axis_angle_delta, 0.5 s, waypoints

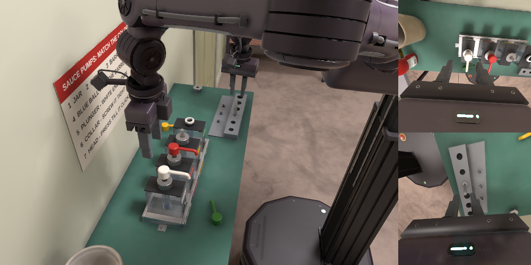R 351 -133 865, 0 0 -100, 99 -12 0, 25. L 484 321 993, 0 0 -100, 0 -100 0, 51. Base. Camera 277 792 1434, 17 -76 -63, -98 -22 0

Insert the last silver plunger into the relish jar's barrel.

right position: 0.1 -0.1 -3.8; rotation: -0.06 0.15 0.99 0.5
left position: 0.0 -0.2 0.0; rotation: 0.32 -0.13 -0.94 0.1
base: 0.0 0.0 0.0
